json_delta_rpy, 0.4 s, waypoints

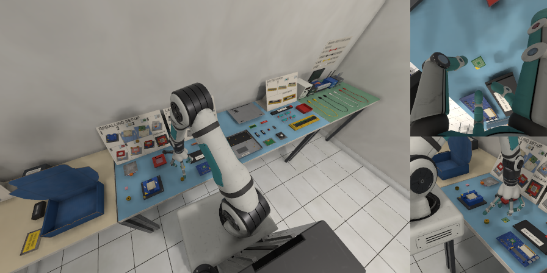R 509 122 71, 0 1 -100, 18 -98 -1, 60, tips 0 -46 147, 113 -37 129, 20 27 135, -20 27 135, -112 -37 130. Base. Camera 14 158 916, 59 -25 -77, -39 -92 0

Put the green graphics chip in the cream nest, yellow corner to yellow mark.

{"arm": {"position": {"x": 1.0, "y": -1.4, "z": -10.7}, "rotation": {"roll": -0.2, "pitch": -0.1, "yaw": 0.1}, "grip": 0.28, "thumb": {"thumb_x": 0.0, "thumb_y": 16.8, "thumb_z": -12.2}, "index": {"index_x": 0.0, "index_y": -0.1, "index_z": 0.4}, "middle": {"middle_x": -2.8, "middle_y": -4.0, "middle_z": -3.1}, "ring": {"ring_x": 3.2, "ring_y": -3.7, "ring_z": -3.4}, "little": {"little_x": 0.0, "little_y": -0.1, "little_z": -0.2}}, "base": {"forward": 0.0, "left": -0.1, "turn_left": 0.0}}
